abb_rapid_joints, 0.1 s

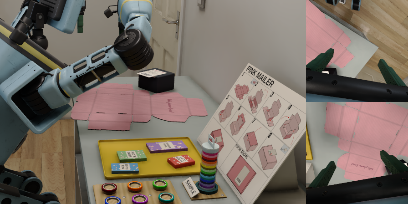R joints 163 35 -80 94 -57 115 -111, 459 -177 241, 0 0 -100, 0 100 0, 110. L joints 170 40 -79 103 133 -115 77, 390 186 263, 0 0 -100, 0 100 0, 110. Torso joints 203. Base. Camera -303 -1569 599, 50 80 -33, 86 -52 5
T_ROB_R: MoveAbsJ [163.0,35.4,-80.1,94.4,-57.4,115.1,-111.0], vmax, fine, tool0;
T_ROB_R: g_MoveTo 110.0;
T_ROB_L: MoveAbsJ [169.6,40.0,-78.8,103.3,132.7,-115.2,76.6], vmax, fine, tool0;
T_ROB_L: g_MoveTo 110.0;
Set_torso [203.3];
Set_base [0.0,0.0,0.0];

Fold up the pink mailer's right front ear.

T_ROB_R: MoveAbsJ [163.1,35.5,-80.0,94.6,-57.3,115.2,-110.9], vmax, fine, tool0;
T_ROB_L: MoveAbsJ [169.7,39.9,-78.7,103.3,132.8,-115.2,76.8], vmax, fine, tool0;
Set_base [-1.1,0.0,-0.3];
